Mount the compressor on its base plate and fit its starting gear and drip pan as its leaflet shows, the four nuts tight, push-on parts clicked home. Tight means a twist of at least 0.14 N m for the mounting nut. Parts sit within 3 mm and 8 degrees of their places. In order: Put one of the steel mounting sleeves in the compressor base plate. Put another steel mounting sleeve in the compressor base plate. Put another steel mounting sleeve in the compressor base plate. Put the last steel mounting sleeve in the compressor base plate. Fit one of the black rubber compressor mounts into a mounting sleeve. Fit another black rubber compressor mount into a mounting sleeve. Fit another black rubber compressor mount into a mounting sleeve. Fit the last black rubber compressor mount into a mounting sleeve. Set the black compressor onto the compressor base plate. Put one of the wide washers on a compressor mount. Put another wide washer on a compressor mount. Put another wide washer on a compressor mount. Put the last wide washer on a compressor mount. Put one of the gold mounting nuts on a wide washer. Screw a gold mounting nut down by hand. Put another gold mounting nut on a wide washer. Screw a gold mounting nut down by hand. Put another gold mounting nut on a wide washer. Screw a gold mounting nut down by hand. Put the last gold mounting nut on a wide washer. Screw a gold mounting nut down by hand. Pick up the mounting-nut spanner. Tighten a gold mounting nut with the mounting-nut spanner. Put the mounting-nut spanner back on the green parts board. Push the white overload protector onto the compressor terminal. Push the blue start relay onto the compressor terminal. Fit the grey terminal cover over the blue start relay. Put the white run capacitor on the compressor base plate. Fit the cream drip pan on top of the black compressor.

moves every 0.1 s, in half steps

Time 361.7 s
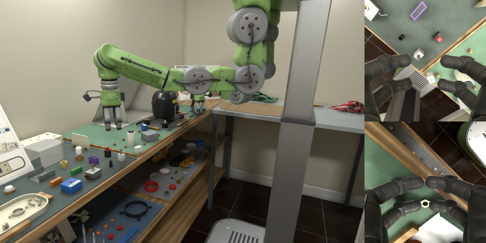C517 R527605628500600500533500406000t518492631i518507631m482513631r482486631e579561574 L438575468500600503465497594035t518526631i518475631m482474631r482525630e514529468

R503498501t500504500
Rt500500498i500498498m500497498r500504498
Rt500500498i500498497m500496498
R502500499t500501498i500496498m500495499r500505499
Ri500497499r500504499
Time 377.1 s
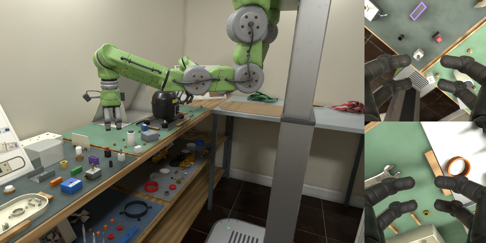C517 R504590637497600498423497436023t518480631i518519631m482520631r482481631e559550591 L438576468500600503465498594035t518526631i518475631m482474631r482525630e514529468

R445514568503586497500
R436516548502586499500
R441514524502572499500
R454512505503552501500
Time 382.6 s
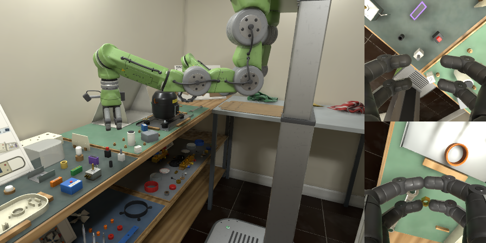C517 R510585631499600501400499499000t518492630i518505630m482512631r482488631e565551584 L438575468500600503465498594035t518526631i518475631m482474631r482525630e514530468

R531468407
R523470400497496499500t500501499
R514474395i500498499
R506480392
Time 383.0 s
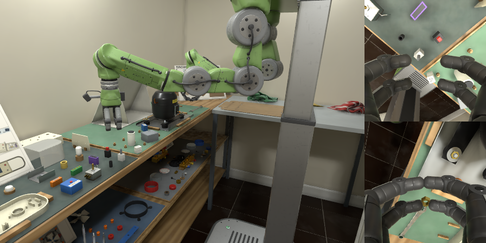C517 R515579611499600501400499496000t518492630i518505630m482512631r482488631e575545571 L438575468500600503465498594035t518526631i518475631m482474631r482525630e514530468

R500484393
R493486391
R488488391499498498500
R482492392499496498500
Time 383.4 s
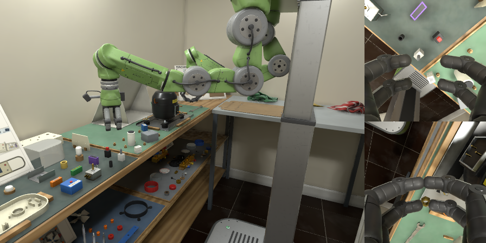C517 R514576588500600501400500496000t518492630i518505630m482512631r482488631e581542563 L438575468500600503465498594035t518526631i518475631m482474631r482525630e514530468

R475498395497494499500
R466504399497492499500
R456512402498488501500e468498488
R444524414498484501500e458498488
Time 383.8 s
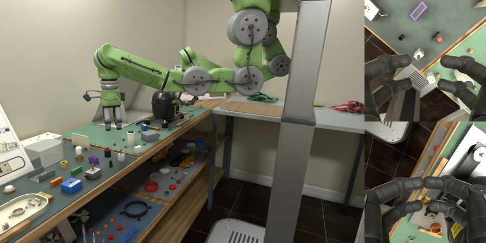C517 R506577567501600501401501490000t518492630i518505630m482512631r482488631e578541560 L438575468500600503465498594035t518526631i518475631m482474631r482525630e514530468

R432534427496480502500e446500487
R423544445496478502500
R418550464499476503500
R426546481499476503500
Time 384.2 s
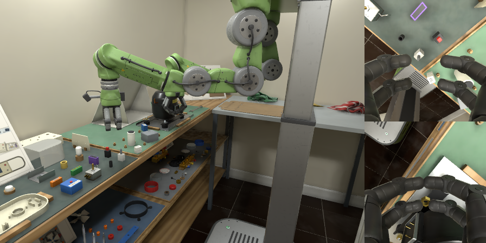C517 R490586555502600501403502475000t518492630i518505630m482512631r482488631e564542557 L438575468500600503465498594035t518526631i518475631m482474631r482525630e514530468

R444536492497480503500
R466522498498488505500
R487510499
R500502500499498503500
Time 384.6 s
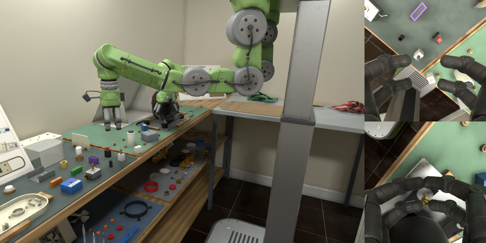C517 R482592553501600500406501466000t518492630i518505630m482512631r482488631e557544557 L438576468500600503465498594035t518526631i518475631m482474631r482525630e514530468

hold
hold
R502504504
R502510505497500499500
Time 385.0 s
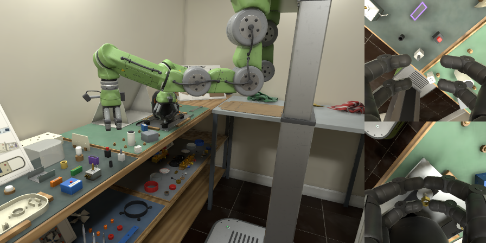C517 R482592554500600500406500465000t518492630i518505630m482512631r482488631e558544557 L438576468500600503465497594035t518526631i518475631m482474631r482525630e514530468

R502514504
R503514501
R503508501
hold
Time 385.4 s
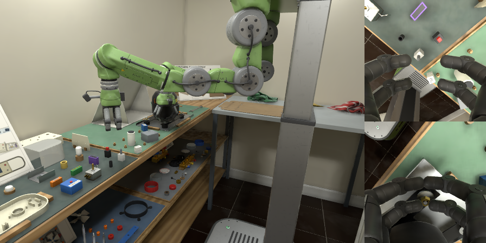C517 R482595554501600499406500465000t518492630i518505630m482512631r482488631e558545557 L438576468500600503465497594035t518526631i518475631m482474631r482525630e514530468

Rm500497498
hold
hold
Rt500502499
hold
R502500504
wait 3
Rt500501500i500499499r500503498
Rt500497500i500503500m500500499r500500499
Rt500494501i500508501m500503500r500497500
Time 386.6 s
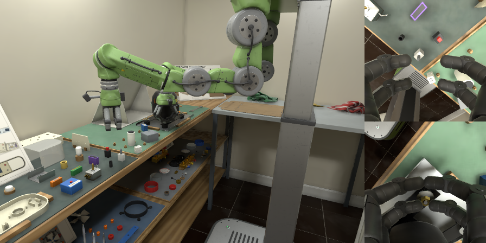C517 R482595554501600499406500465000t518491630i518507630m482512630r482488630e558545558 L438576468500600503465497594035t518526631i518475631m482474631r482525630e514530468

Rt500493501i500510501m500504500r500496500
hold
Rt500497500i500504500
hold
hold
